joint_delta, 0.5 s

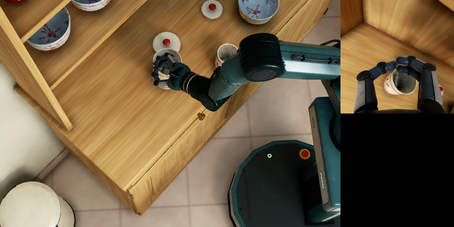R joints 74 -76 63 104 48 -57 52, 562 -265 1092, 68 -61 -40, -45 -79 42, 0, tips 0 -9 108, 10 5 109, -10 5 109. Torso joints 902. Camera 548 343 2408, -2 -33 -94, -100 5 0

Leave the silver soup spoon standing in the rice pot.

R495514556473484478513500t500501499i500498499m500499499
